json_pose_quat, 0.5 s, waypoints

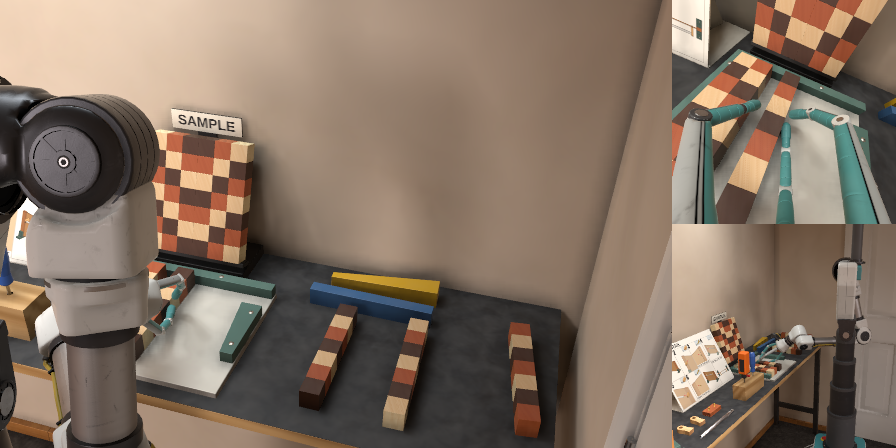R 479 -113 49, 77 -8 -63, -24 -95 -18, 37, tips 0 -46 200, 13 8 200, -9 9 201. Base. Camera -566 -448 878, 85 2 -53, 4 -100 2
{"arm": {"position": [0.479, -0.113, 0.049], "rotation": [0.029, -0.890, 0.149, -0.430], "gripper": 0.037, "thumb": [0.000, -0.046, 0.200], "index": [0.013, 0.008, 0.200], "middle": [-0.009, 0.009, 0.201]}, "base": [0.000, 0.000, 0.000]}

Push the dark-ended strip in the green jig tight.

{"arm": {"position": [0.488, -0.089, 0.051], "rotation": [0.035, -0.889, 0.151, -0.430], "gripper": 0.039, "thumb": [0.000, -0.045, 0.199], "index": [0.013, 0.007, 0.200], "middle": [-0.017, 0.005, 0.198]}}
